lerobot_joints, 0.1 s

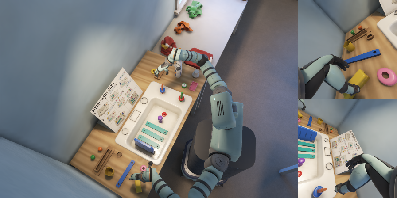R joints 65 75 -12 103 125 -115 53, 497 -306 393, 0 0 -100, 91 42 0, 57, tips 12 5 105, 18 74 106, 3 74 106. L joints 114 90 -124 114 73 -53 95, 516 377 175, 0 -1 -100, -96 -30 1, 55, tips 13 -5 105, 18 -72 105, 4 -73 105. Torso joints 231. Base. Camera 299 498 1597, 18 -44 -88, -97 -24 -8
{"right_j1.pos": 64.6, "right_j2.pos": 74.8, "right_j3.pos": -12.2, "right_j4.pos": 103.3, "right_j5.pos": 125.0, "right_j6.pos": -115.4, "right_j7.pos": 53.5, "right_grip.pos": 70, "right_thumb_x.pos": 12.5, "right_thumb_y.pos": 4.7, "right_thumb_z.pos": 104.8, "right_index_x.pos": 17.8, "right_index_y.pos": 73.9, "right_index_z.pos": 105.7, "right_middle_x.pos": 3.4, "right_middle_y.pos": 74.0, "right_middle_z.pos": 105.6, "left_j1.pos": 113.8, "left_j2.pos": 89.5, "left_j3.pos": -123.5, "left_j4.pos": 113.6, "left_j5.pos": 72.8, "left_j6.pos": -52.7, "left_j7.pos": 94.8, "left_grip.pos": 68, "left_thumb_x.pos": 12.9, "left_thumb_y.pos": -5.4, "left_thumb_z.pos": 104.5, "left_index_x.pos": 17.8, "left_index_y.pos": -72.5, "left_index_z.pos": 105.0, "left_middle_x.pos": 3.5, "left_middle_y.pos": -72.7, "left_middle_z.pos": 105.3, "t1.pos": 230.9, "forward.pos": 0.0, "left.pos": 0.0, "turn_left.pos": 0.0}

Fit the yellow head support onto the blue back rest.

{"right_j1.pos": 64.6, "right_j2.pos": 74.8, "right_j3.pos": -12.2, "right_j4.pos": 103.3, "right_j5.pos": 125.0, "right_j6.pos": -115.4, "right_j7.pos": 53.5, "right_grip.pos": 71, "right_thumb_x.pos": 12.5, "right_thumb_y.pos": 4.6, "right_thumb_z.pos": 104.8, "right_index_x.pos": 17.8, "right_index_y.pos": 74.0, "right_index_z.pos": 105.7, "right_middle_x.pos": 3.4, "right_middle_y.pos": 74.2, "right_middle_z.pos": 105.6, "left_j1.pos": 110.7, "left_j2.pos": 90.2, "left_j3.pos": -123.8, "left_j4.pos": 110.7, "left_j5.pos": 70.1, "left_j6.pos": -50.8, "left_j7.pos": 95.3, "left_grip.pos": 67, "left_thumb_x.pos": 12.1, "left_thumb_y.pos": -5.1, "left_thumb_z.pos": 104.5, "left_index_x.pos": 17.9, "left_index_y.pos": -72.3, "left_index_z.pos": 105.0, "left_middle_x.pos": 3.5, "left_middle_y.pos": -72.5, "left_middle_z.pos": 105.3, "t1.pos": 230.9, "forward.pos": -0.1, "left.pos": -0.2, "turn_left.pos": 0.0}
